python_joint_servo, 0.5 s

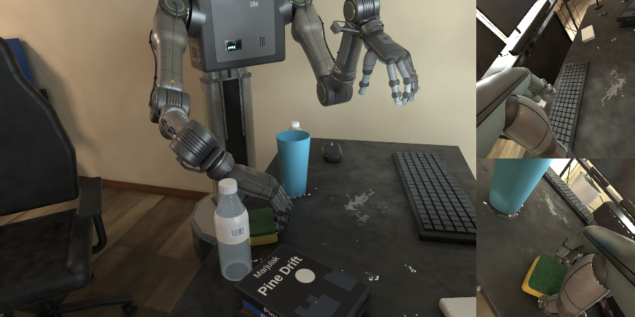R joints 48 23 47 60 -80 -75, 795 -288 25, 8 5 -100, 34 94 7, 55, tips 19 18 148, 25 91 149, 5 90 149, -15 87 145, -33 88 130. L joints 46 -1 108 -5 -115 11, 695 137 232, 0 0 -100, -100 0 0, 114, tips 18 13 147, 25 -124 148, 5 -124 149, -15 -125 145, -33 -123 122. Torso joints 686. Camera 1369 -561 471, -85 34 -41, 40 91 -8
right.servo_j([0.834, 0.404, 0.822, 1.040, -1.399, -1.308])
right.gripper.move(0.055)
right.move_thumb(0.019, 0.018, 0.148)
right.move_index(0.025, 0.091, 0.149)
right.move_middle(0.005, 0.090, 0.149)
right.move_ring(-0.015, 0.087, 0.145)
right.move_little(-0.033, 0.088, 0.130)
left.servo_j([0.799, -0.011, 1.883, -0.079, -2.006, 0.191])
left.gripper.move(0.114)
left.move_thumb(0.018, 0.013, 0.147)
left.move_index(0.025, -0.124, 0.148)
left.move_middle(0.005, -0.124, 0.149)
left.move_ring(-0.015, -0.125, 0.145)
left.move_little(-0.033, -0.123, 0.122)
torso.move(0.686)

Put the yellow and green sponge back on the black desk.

right.gripper.move(0.081)
right.move_thumb(0.018, 0.006, 0.148)
right.move_index(0.025, 0.105, 0.149)
right.move_middle(0.005, 0.104, 0.149)
right.move_ring(-0.014, 0.106, 0.145)
right.move_little(-0.033, 0.107, 0.130)
